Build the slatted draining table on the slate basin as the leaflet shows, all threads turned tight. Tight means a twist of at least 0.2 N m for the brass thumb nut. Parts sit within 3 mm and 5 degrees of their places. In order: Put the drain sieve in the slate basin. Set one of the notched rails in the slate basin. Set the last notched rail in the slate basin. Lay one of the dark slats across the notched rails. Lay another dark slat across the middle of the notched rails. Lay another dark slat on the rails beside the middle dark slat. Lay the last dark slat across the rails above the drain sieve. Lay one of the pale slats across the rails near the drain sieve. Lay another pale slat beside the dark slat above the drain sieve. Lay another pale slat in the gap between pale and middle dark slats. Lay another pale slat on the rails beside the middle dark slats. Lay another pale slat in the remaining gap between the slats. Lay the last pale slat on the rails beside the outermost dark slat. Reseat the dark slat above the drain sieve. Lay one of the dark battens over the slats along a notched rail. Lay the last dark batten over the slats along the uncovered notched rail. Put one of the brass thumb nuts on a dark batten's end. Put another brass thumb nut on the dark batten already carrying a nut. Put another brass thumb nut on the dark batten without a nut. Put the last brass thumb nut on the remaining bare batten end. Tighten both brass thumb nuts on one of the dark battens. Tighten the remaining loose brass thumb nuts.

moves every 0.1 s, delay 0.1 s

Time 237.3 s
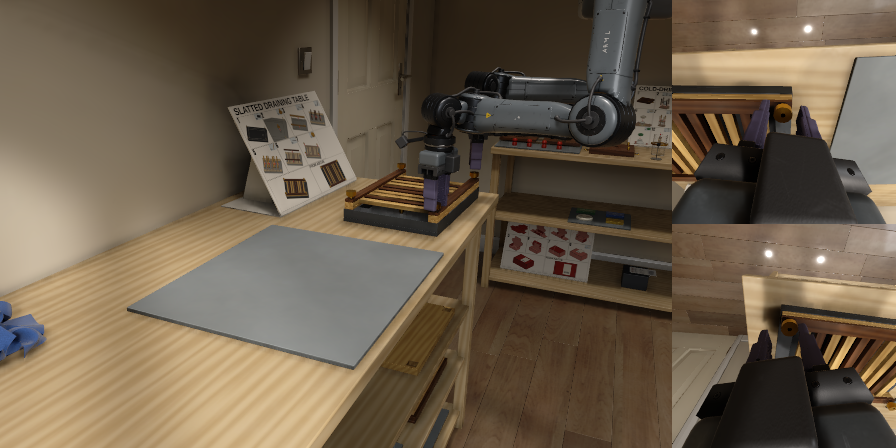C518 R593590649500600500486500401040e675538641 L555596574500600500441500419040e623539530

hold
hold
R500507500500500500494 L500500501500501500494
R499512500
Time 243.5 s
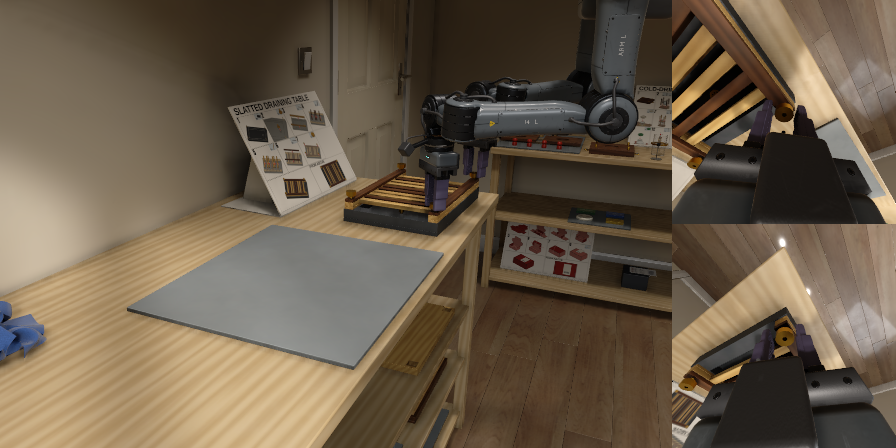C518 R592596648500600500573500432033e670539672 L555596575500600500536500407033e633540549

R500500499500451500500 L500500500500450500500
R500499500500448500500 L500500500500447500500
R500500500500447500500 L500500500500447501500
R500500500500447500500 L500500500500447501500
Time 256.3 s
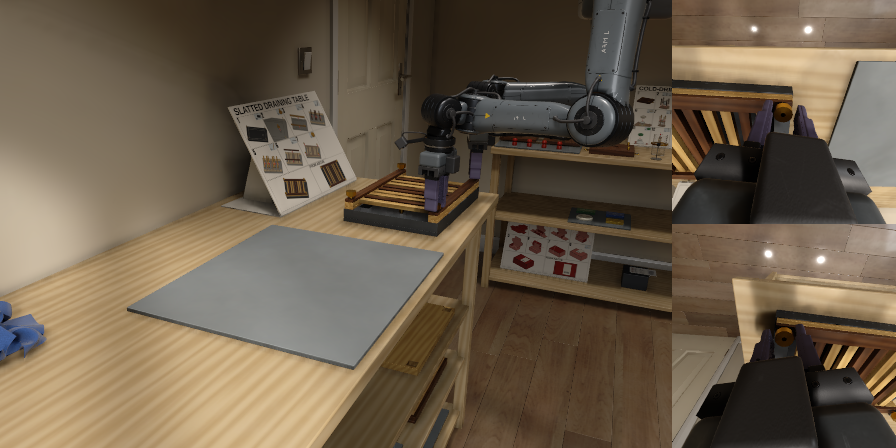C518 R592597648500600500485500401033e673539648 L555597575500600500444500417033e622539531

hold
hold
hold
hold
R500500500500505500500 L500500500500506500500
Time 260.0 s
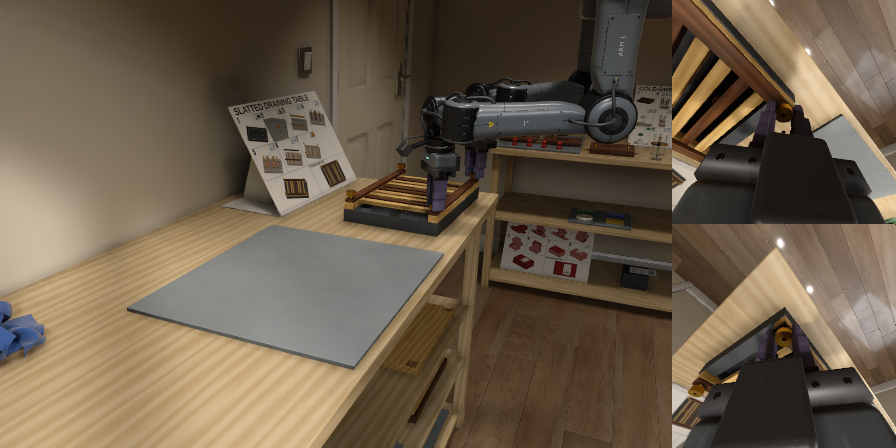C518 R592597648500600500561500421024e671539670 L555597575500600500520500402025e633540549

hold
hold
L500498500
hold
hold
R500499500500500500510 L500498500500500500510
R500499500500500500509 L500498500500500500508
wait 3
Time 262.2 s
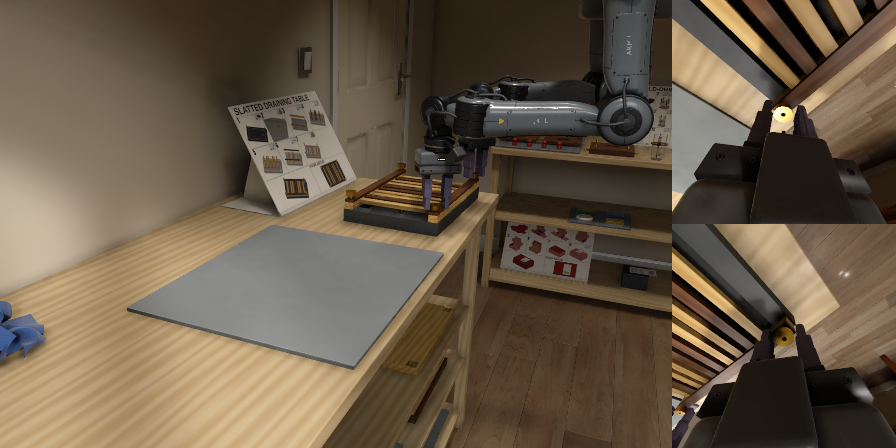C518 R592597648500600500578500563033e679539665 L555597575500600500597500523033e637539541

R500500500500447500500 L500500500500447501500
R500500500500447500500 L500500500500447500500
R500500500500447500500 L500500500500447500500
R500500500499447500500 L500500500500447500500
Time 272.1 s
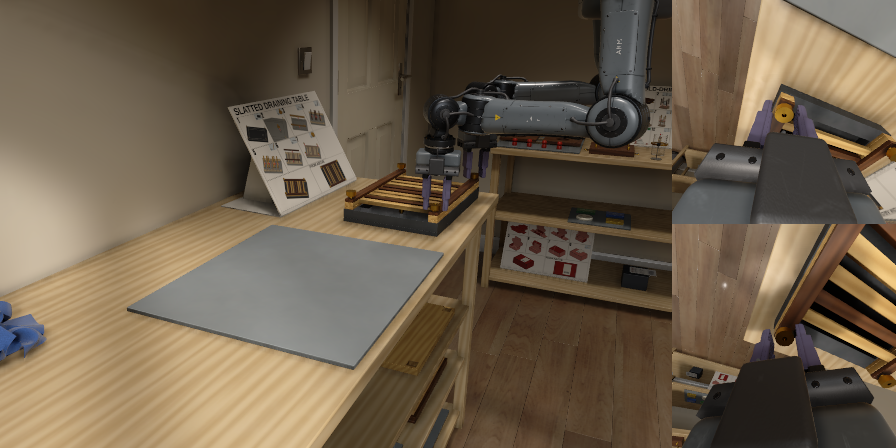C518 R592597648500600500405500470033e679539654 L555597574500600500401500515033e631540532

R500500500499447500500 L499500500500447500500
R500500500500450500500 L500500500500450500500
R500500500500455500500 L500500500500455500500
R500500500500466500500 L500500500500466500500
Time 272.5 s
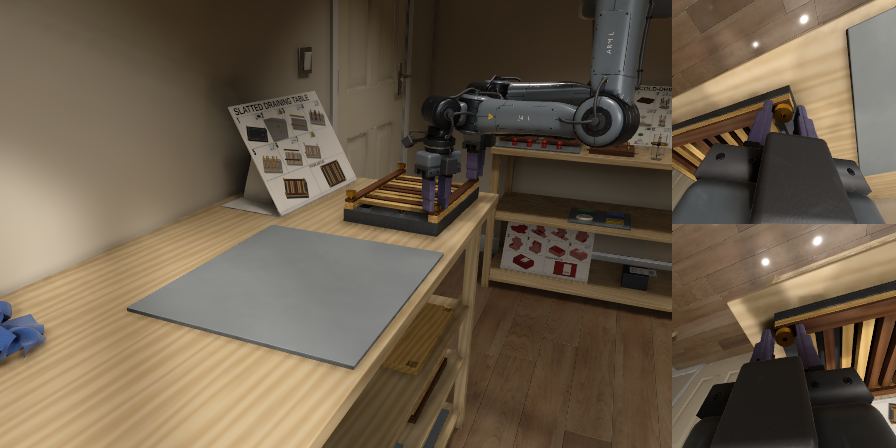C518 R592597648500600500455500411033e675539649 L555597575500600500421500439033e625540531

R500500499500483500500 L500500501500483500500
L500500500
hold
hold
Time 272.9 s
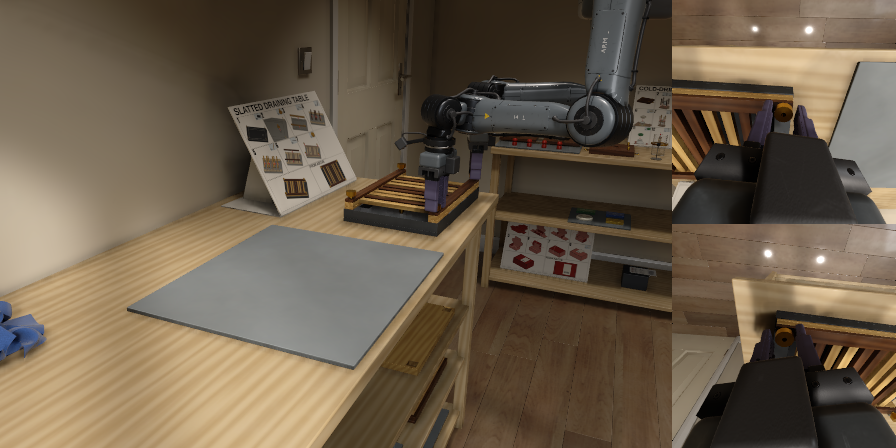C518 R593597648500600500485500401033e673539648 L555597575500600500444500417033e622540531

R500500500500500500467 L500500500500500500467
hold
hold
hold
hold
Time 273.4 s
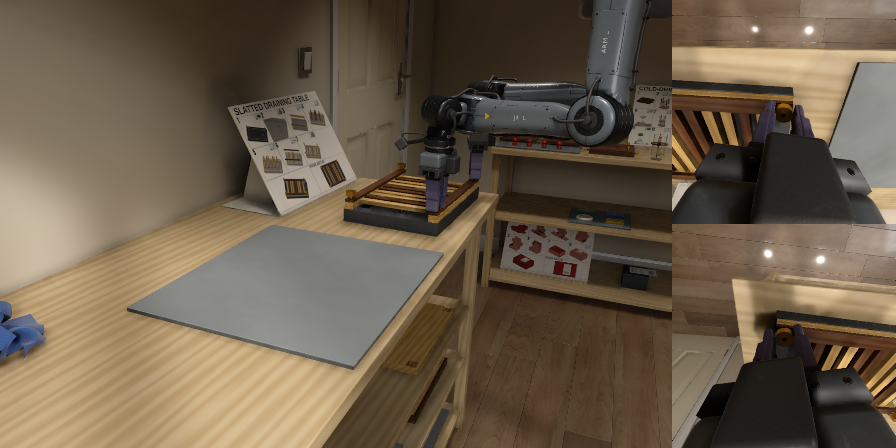C518 R593597648500600500485500401025e673539648 L555597575500600500444500417025e622540531

hold
R500500500500506500500 L500500500499506500500
R500500500500519500500 L500500500499520500500
R499500500500533500500 L500500500500534500500
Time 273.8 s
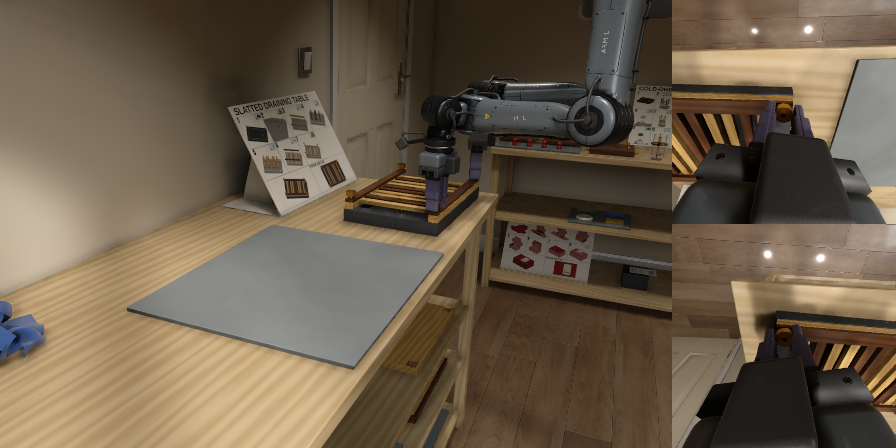C518 R593597648500600500478500402024e673539648 L555597575500600500438500422025e622540531

R499500500500545500500 L500500500500545500500
R500500501500551500500 L500500500500551500500
R500500501500553500500 L500500500500553500500
R500500501500554500500 L500500500500554500500
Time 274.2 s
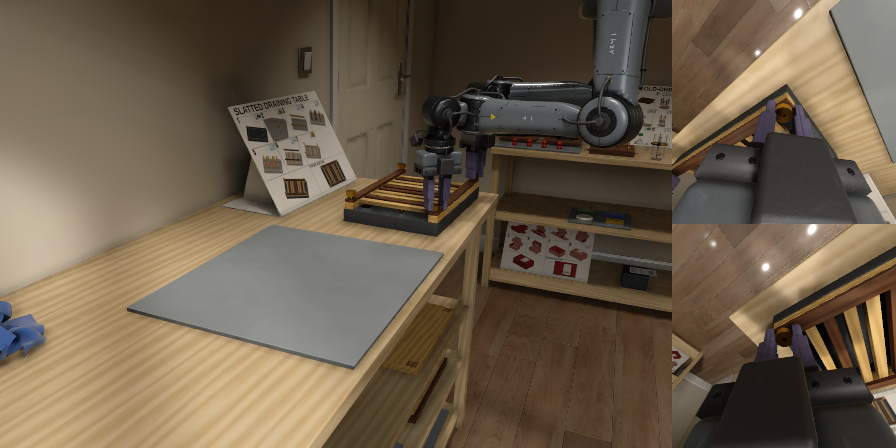C518 R592597648500600500420500439024e677539651 L555597574500600500402500480025e627540532

R500500501500554500500 L500500500500554500500
R500500501500553500500 L500500500500554500500
R500500501500553499500 L500500500500554500500
R500500501500553499500 L500500500500554500500
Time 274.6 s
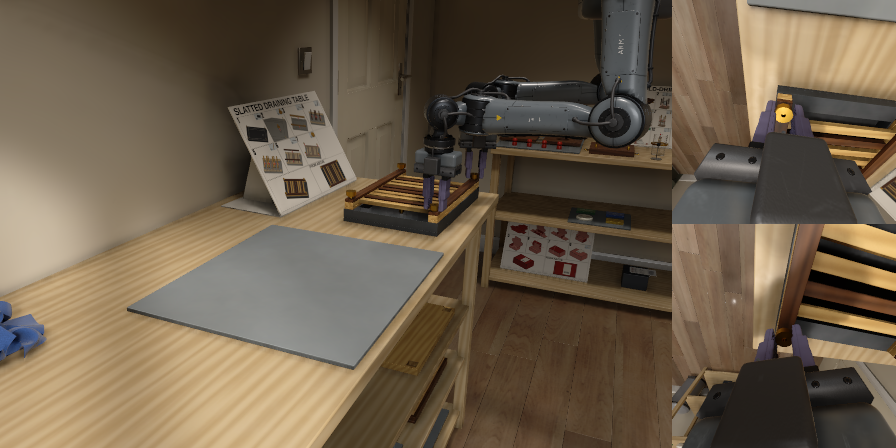C518 R592597648500600499402500517024e680539655 L555597574500600500419500558025e632539533

R501500501500553500500 L500500500500554500500
R501500501500553500500 L501500500500553500500
R501500501500554499500 L501500500500553500500
R500500500500554499500 L501500500499554500500
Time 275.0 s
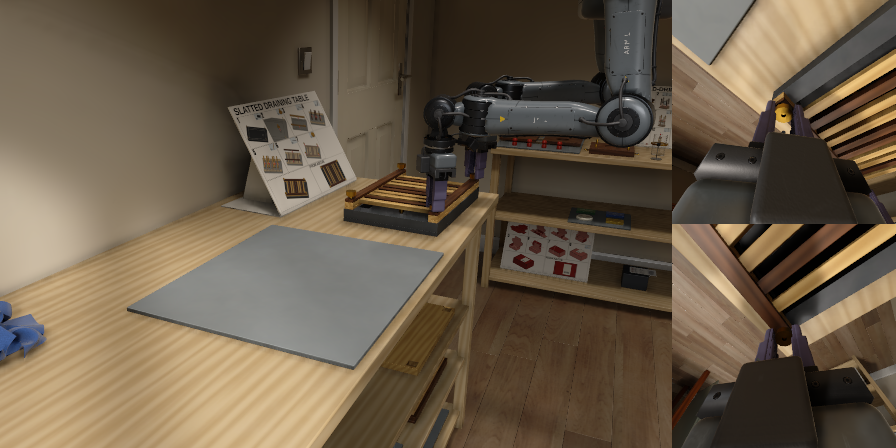C518 R592597648500600499446500584024e682538659 L555597575500600500487500599025e636539534

R500500500500553499500 L501500500499554500500
R500500500500553500500 L501500500500553500500
R500500500500554500500 L501500500499553500500
R500500500500554500500 L501500500499554500500
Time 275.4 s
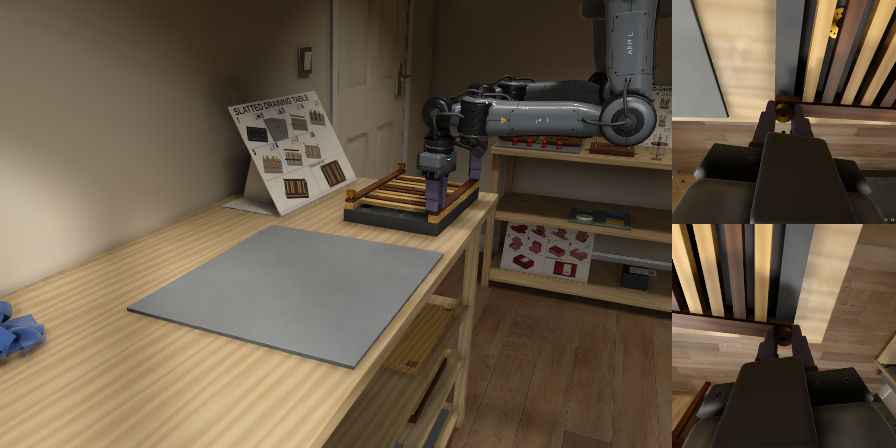C518 R592597648500600500524500597023e682538662 L555597575499600500564500577025e638539537

R500499500500554500500 L501500499499554499500
R500499500500555499500 L500500500500554499500
R500500500500555500500 L500500501500554500500
R500500500500552500500 L500500501500552500500
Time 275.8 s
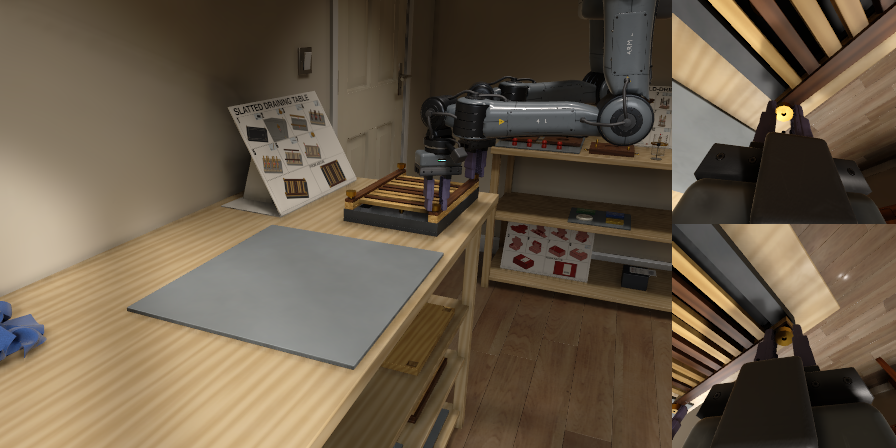C518 R592597648500600500587500549026e679539665 L555597574500600500600500506023e637539540

R500500500500547500500 L500500501500547500500
R500500501500535500500 L501500501500536500500
R500500500500519500500 L501500500500519500500
hold
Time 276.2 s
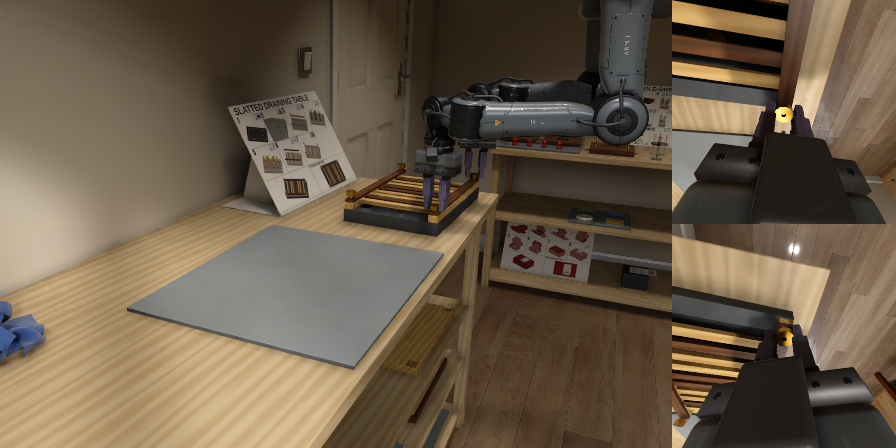C518 R592597648500600500600500491025e676539667 L555597575500600500586500448025e636540543

hold
L500500500500515499500
L500500500500527499500e495500511
L500500499500519500500
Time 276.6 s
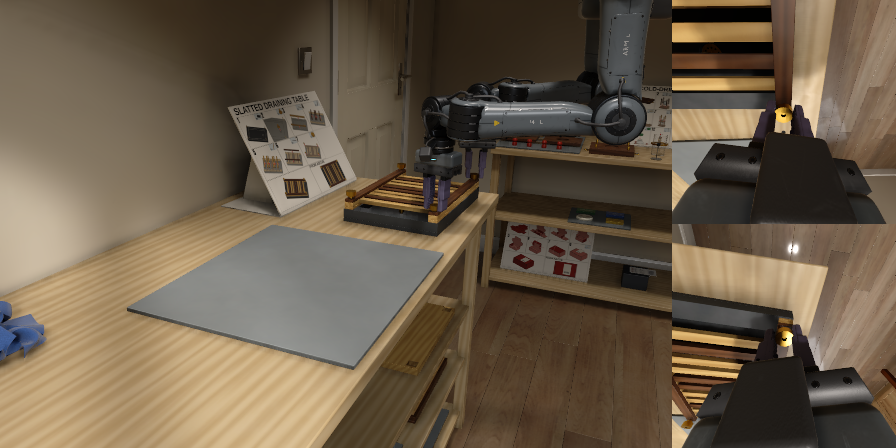C518 R592597648500600500599500489025e676539668 L555597575500600500575500434025e635540544

hold
hold
L500500500500500500500
hold
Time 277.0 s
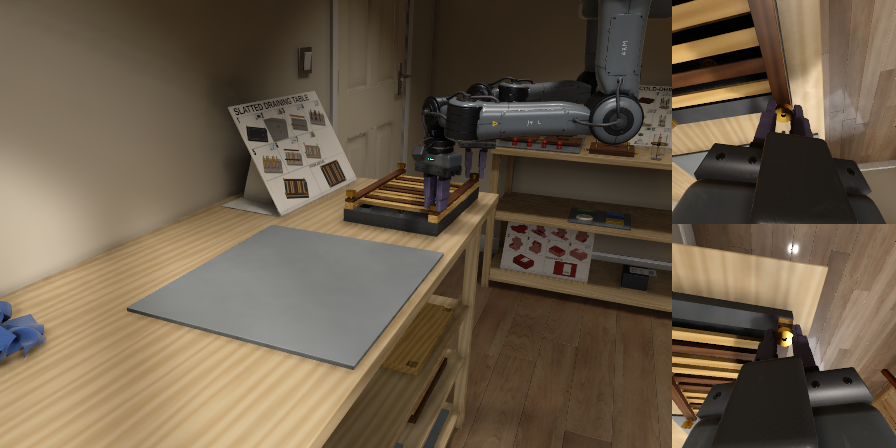C518 R592597648500600500599500489025e676539668 L555597575500600500567500426023e634540546

L500500500500507500500
L500500500500521500500
L500500500500524500500
L500500499500514500500
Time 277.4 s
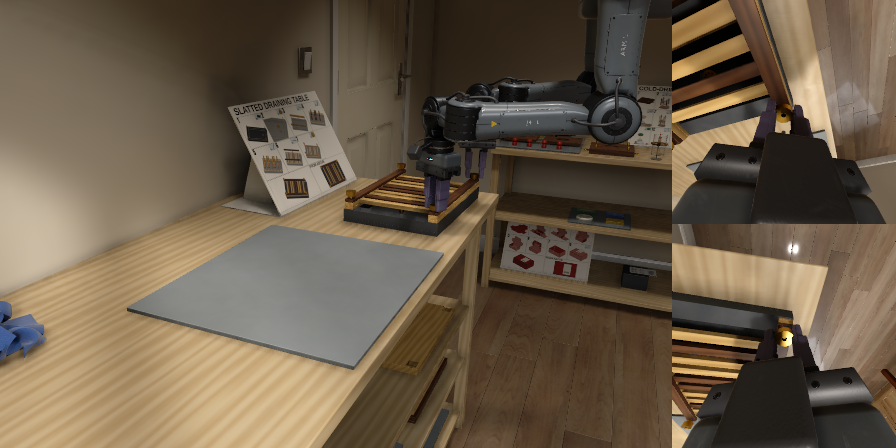C518 R592597648500600500599500489025e676539668 L555597575500600500553500415024e634540547

L499500499500505500500
hold
hold
R500500500500500500515 L500500500500501500516
hold
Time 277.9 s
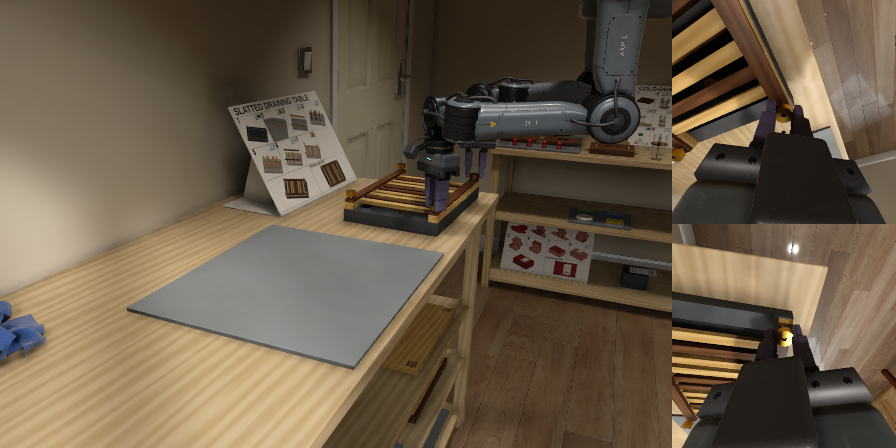C518 R592597648500600500599500489025e676539668 L555597575500600500547500412024e633540548

hold
hold
hold
hold
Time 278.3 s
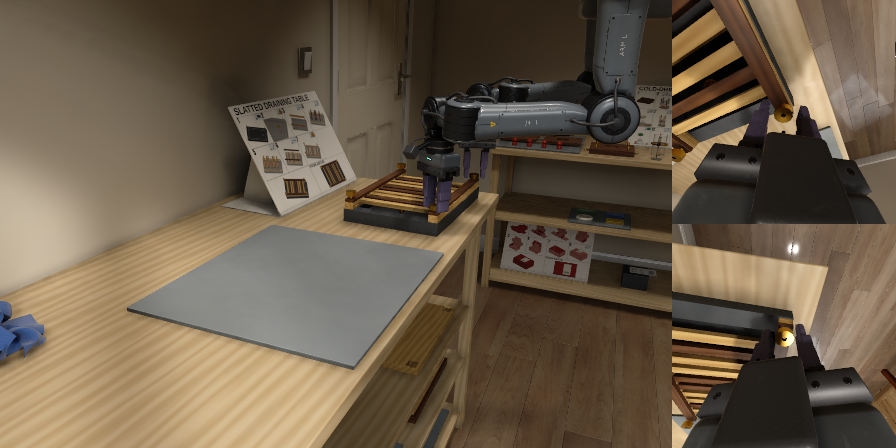C518 R592597648500600500599500489040e676539668 L555597575500600500546500411040e633540548

R500498500 L499497500
R500494500e496500507 L499493500
R498490501500494500500e495500510 L498489501500492500500
R496488502500485500500e496500508 L495487503500479500500
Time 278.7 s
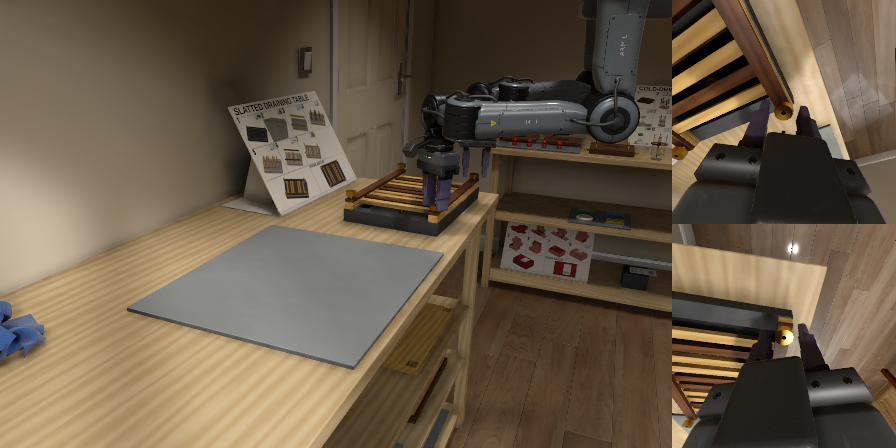C518 R592596648500600500599500489040e675539669 L555596575500600500546500411040e634539550

R493489504500475500500 L492489505500466500500
R490493506500465500500 L489494505499455500500
R487497506499458500500 L488498505499449500500
R487499506500456500500 L488499506500448500500
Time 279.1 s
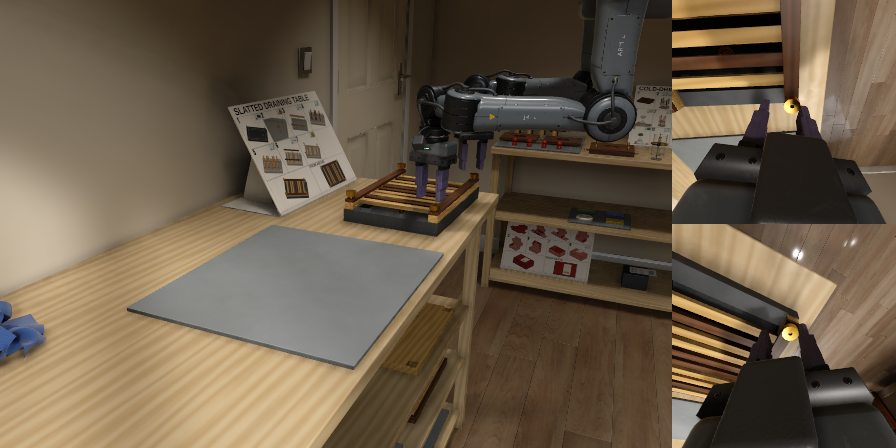C518 R589592650500600500597500526040e674539670 L552591576500600500582500443040e633539551

R487499507500455500500 L487500507500448501500
R487500508500454500500 L487500508500447501500
R487500507500453500500 L487500506500447500500
R487500507500453500500 L487500506500448500500
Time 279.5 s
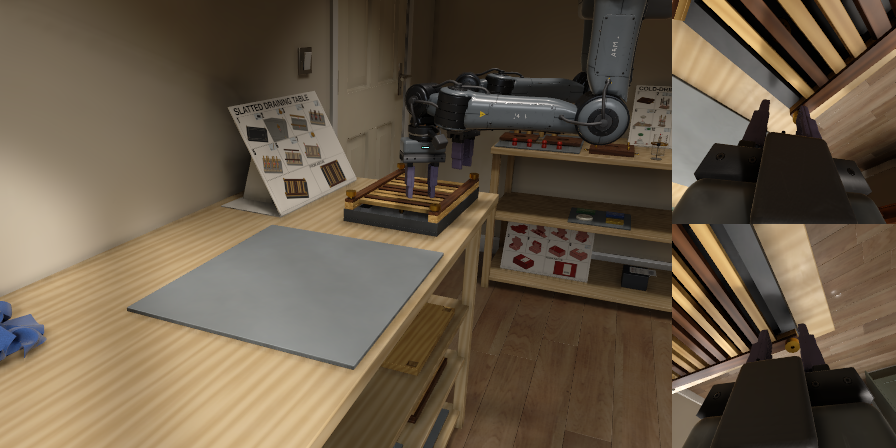C518 R583591653500600500558500582040e672540664 L546591579500600499598500521040e628540547

R487500507500454500500 L487499508500448501500
R487500507500454501500 L488500507500447501500
R487500507500454501500 L488500507501447500500
R487500507500454500500 L487500506500448500500
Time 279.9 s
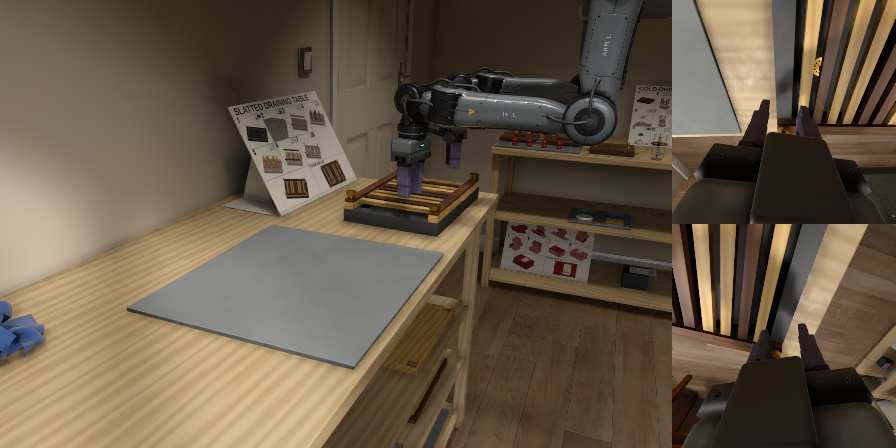C518 R578591656500600500490500599040e668540660 L540591582500600499552501585040e622540544

R487499507500454500500 L486499507500448501500
R486499507500454500500 L487499507500448501500
R487500507500453500500 L488500507500447500500
R487500507500453500500 L487500507500447500500
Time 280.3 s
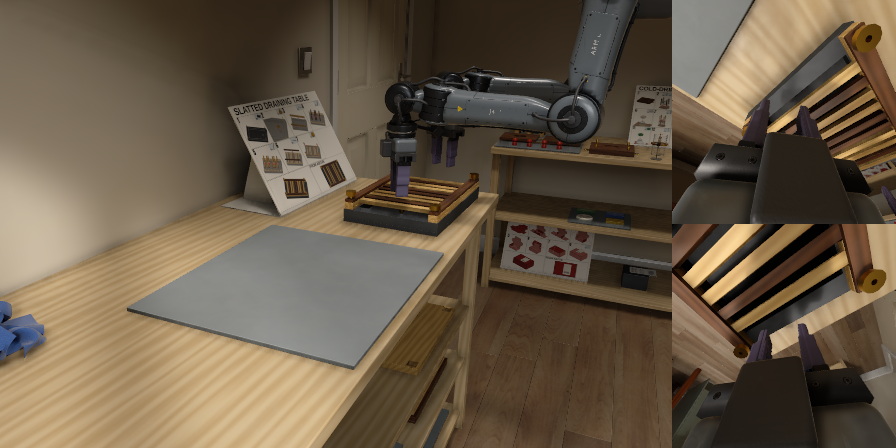C518 R572591659500600500427500568040e662540656 L535591585500600500475500597040e615540544

R487500507500454500500 L487499506500448500500
R487499507500454500500 L488499506500448500500
R487499507500454500500 L488500507500447501500
R487500507500454500500 L487500507500447501500
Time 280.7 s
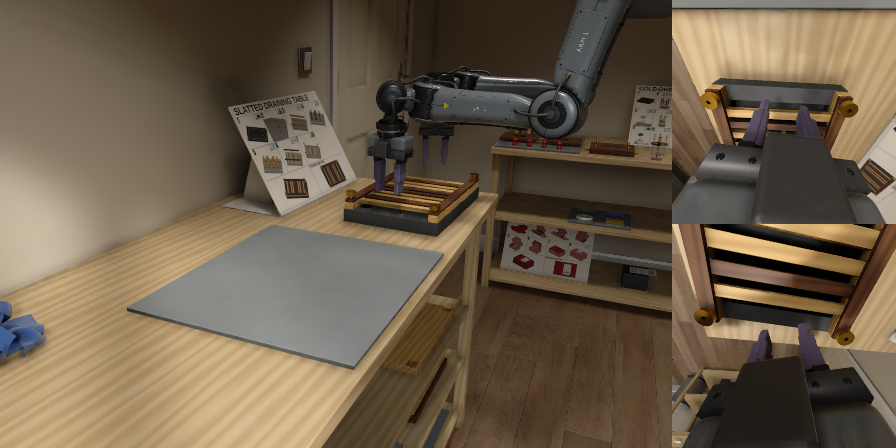C518 R566591662500600500400500503040e654540654 L529591588500600500412501548040e607538547

R486500508500454500500 L487500507500448500500
R485499508499454500500 L487499507500448500500
R482499510499457500500 L485499509500449500500
R478500512500461500500 L480500511500450500500
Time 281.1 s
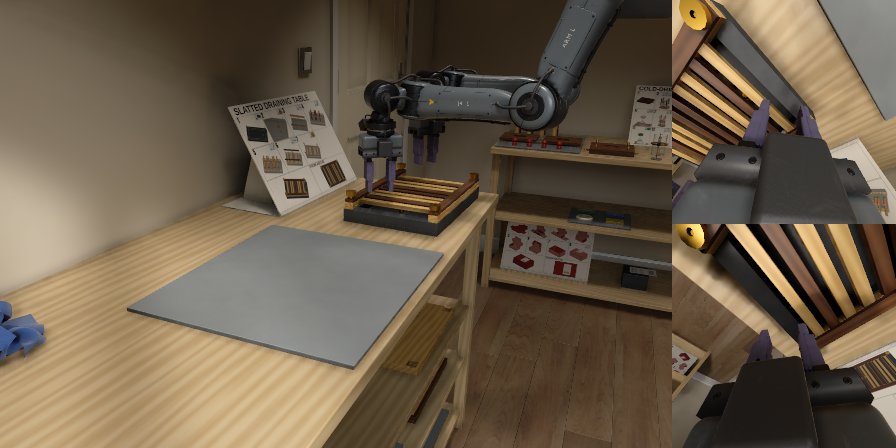C518 R559591665500600500422500437040e644538655 L523591591500600500405500469040e599535553

R475500514500469501500 L475500513500459500500e479484530
R474499515500482501500 L471499515499474501500
R479500512500492500500 L475499513499487501500
R486500507 L483499510
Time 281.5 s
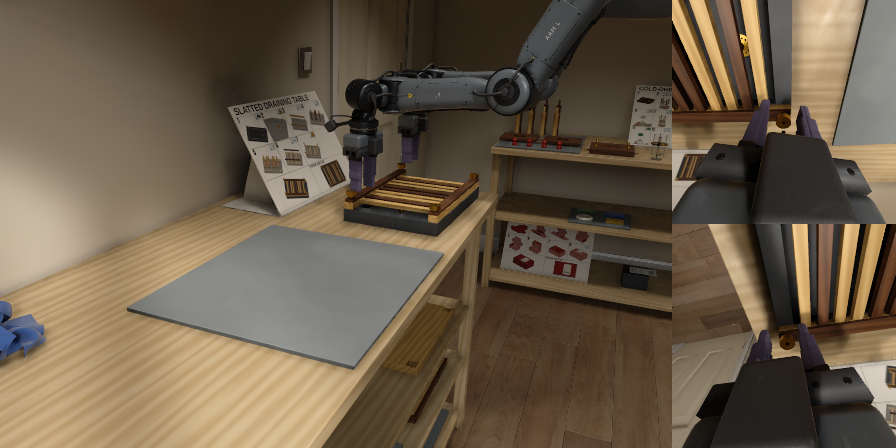C518 R549591670500600500459500409040e632534662 L512591596500600500439500420040e589528565

R493500503 L491500505
L498501501500500500500
hold
L500500500
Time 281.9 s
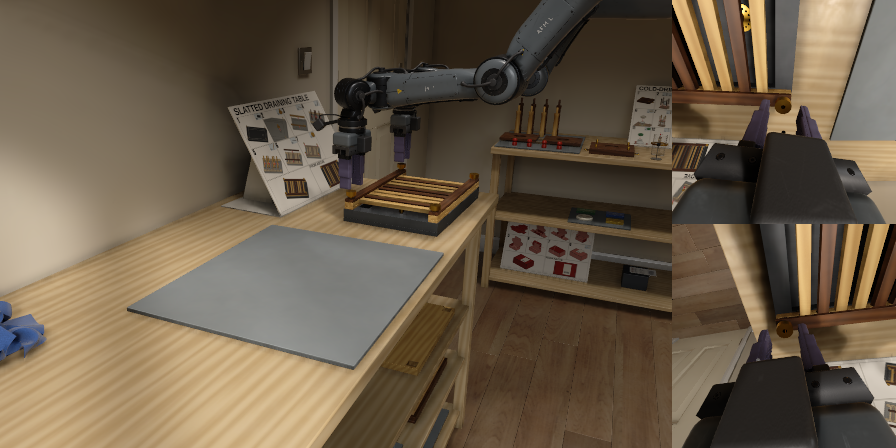C518 R545591672500600500460500408040e628532665 L507591599500600499443500418040e585524570

hold
R500503500500500500494 L500503500500500500494
R500509500 L500509500
R500512500 L501512501
R500511500 L500512501
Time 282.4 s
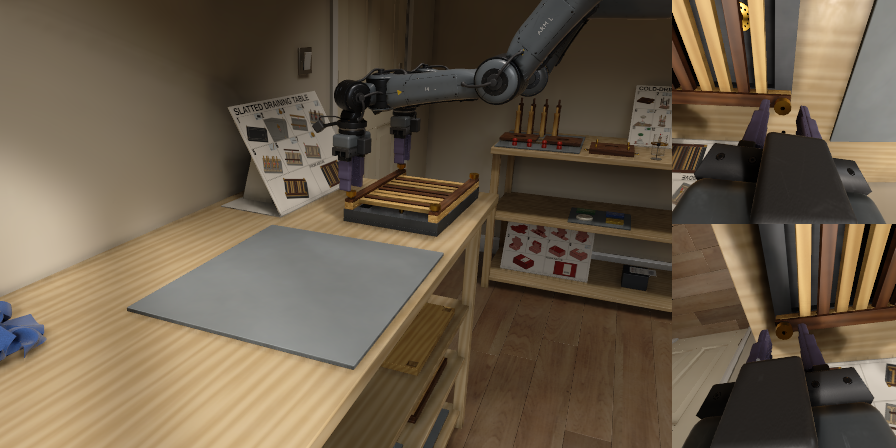C518 R545593672500600500461500408040e628532666 L507593598500600499443500418040e585524571

R499508500 L500508500
L500503500
hold
hold
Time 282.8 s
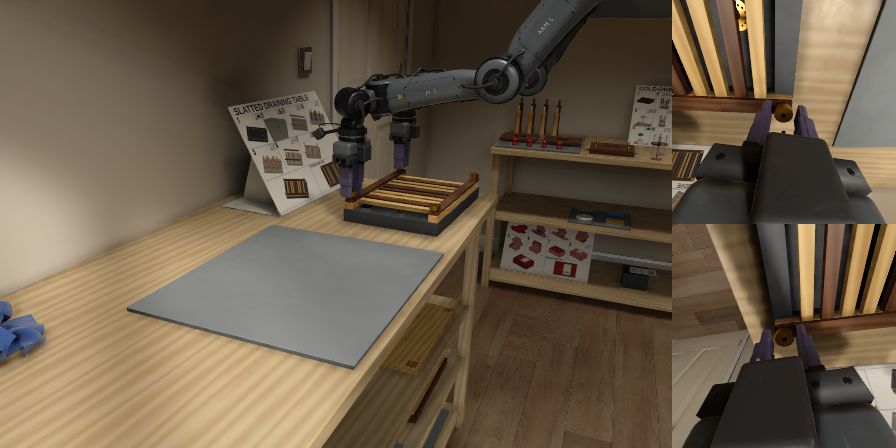C518 R545596672500600500460500408034e628531669 L508596599500600499443500418034e585524573

hold
hold
hold
R500500500500500500466 L500500500500500500466
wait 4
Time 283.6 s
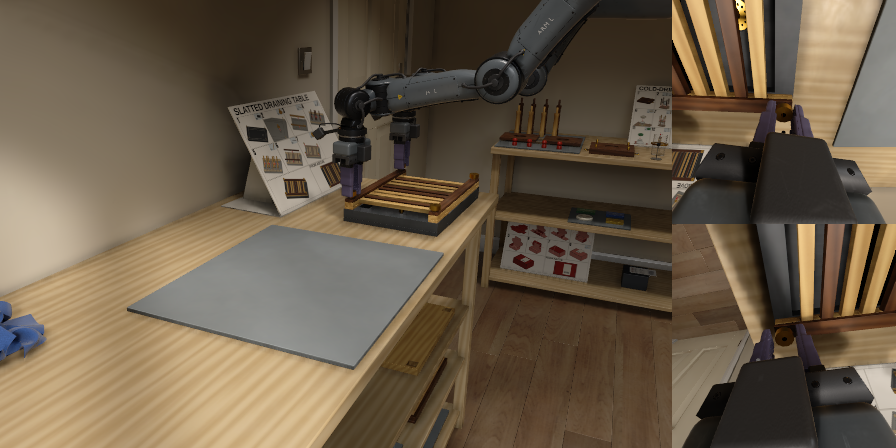C518 R545596672500600500460500408034e628531669 L507596599500600499443499418024e586524573

hold
hold
hold
R500500500500508500500 L500500500500508500500
R500500500500522500500 L500500500500523500500
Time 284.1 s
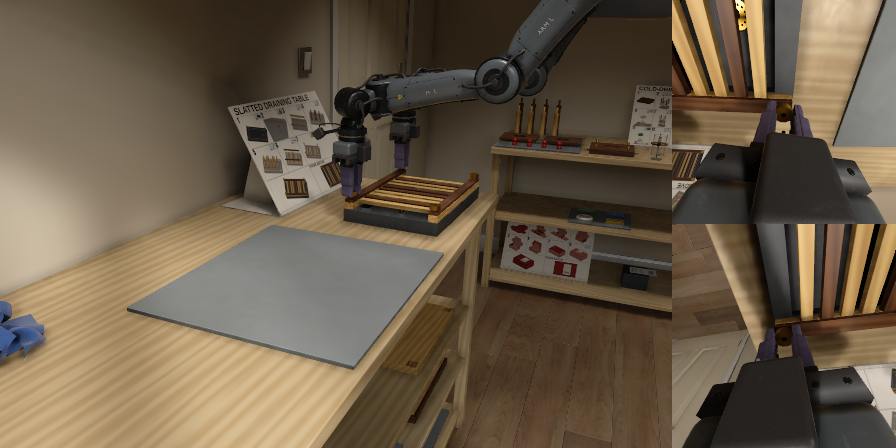C518 R545596672500600500460500408023e628531669 L507596599500600499443500418023e586524573

R500500500500536500500 L500500500500536500500
R500500500500546500500 L500500500500546500500
R500500500500552500500 L500500500500552500500
R500500500500553500500 L500500500500554500500
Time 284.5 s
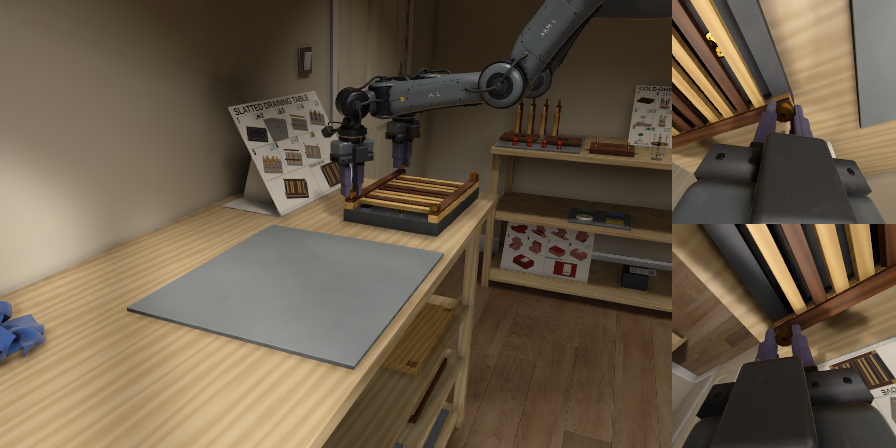C518 R545596672500600500421500439023e631533666 L507596599500600500410500456023e587526568

R500500500500553500500 L500500500500554500500
R500500500500553500500 L500500500500553499500
R500500500500553500500 L500500500500553500500
R500500500500553499500 L500500500500554500500
